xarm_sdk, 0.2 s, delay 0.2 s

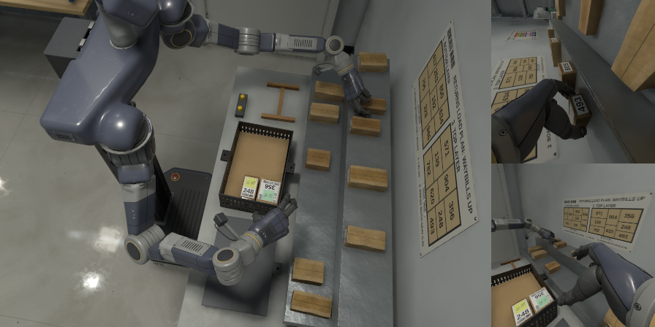R 455 -240 313, -1 71 -71, 81 42 42, 91, tips 15 -6 124, 23 99 126, 7 100 125, -10 40 66, -21 39 60. L 730 269 192, 78 1 -62, -1 100 0, 70, tips 15 -4 124, 23 -89 126, 6 -90 125, -10 -40 66, -21 -39 59. Base. Camera 448 -649 1312, -8 47 -88, 98 18 0
right.set_servo_cartesian([455.1, -240.4, 312.5, 149.4, -34.9, 136.3])
right.set_gripper_position(804)
right.move_thumb(14.9, -6.4, 124.3)
right.move_index(23.3, 99.3, 125.8)
right.move_middle(6.6, 99.6, 125.3)
right.move_ring(-9.7, 40.4, 65.9)
right.move_little(-21.4, 38.9, 59.6)
left.set_servo_cartesian([730.2, 269.5, 192.5, 179.9, 51.4, -179.5])
left.set_gripper_position(622)
left.move_thumb(15.3, -4.3, 124.3)
left.move_index(23.5, -89.5, 125.7)
left.move_middle(6.4, -89.7, 125.2)
left.move_ring(-9.9, -40.4, 66.4)
left.move_little(-21.4, -39.4, 59.4)
base.move(0.0, 0.0, 0.0)

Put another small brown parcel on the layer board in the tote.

right.set_servo_cartesian([455.4, -240.5, 312.4, 149.4, -35.0, 136.4])
right.move_thumb(14.7, -6.4, 124.3)
right.move_index(23.3, 98.6, 125.8)
right.move_middle(6.7, 99.4, 125.3)
right.move_ring(-9.7, 40.5, 65.8)
right.move_little(-21.2, 38.9, 59.6)
left.set_servo_cartesian([730.3, 269.1, 191.9, 179.9, 51.3, -179.6])
left.set_gripper_position(474)
left.move_thumb(15.3, -15.3, 124.3)
left.move_index(23.5, -80.5, 125.7)
left.move_middle(6.4, -79.7, 125.2)
left.move_ring(-9.9, -40.4, 66.9)
left.move_little(-21.3, -39.5, 59.4)
base.move(0.0, 0.1, 0.0)
